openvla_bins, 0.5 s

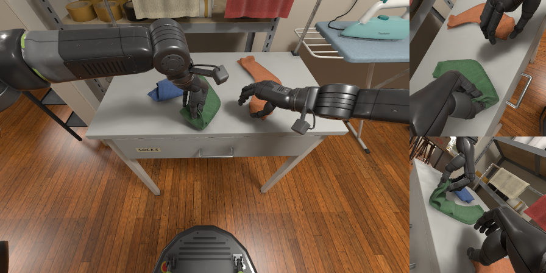R 142 -92 522, -34 26 90, -67 -74 -4, 40, tips 15 19 125, 21 74 125, 4 75 125, -13 75 122, -27 77 109. L -27 -72 494, -12 73 67, -45 56 -69, 0, tips 16 -38 125, 22 -53 126, 3 -50 126, -13 -47 122, -28 -49 109. Base. Head 0 46. Camera 1251, 0 -57 -82

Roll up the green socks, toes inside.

128 128 128 128 128 128 107 128 128 128 128 128 128 128 128 128 128 128 128 128 128 128 136 118 143 90 111 137 0 128 128 128 128 128 128 128 128 128 128 128 128 128 128 128 128 128 128 128 128
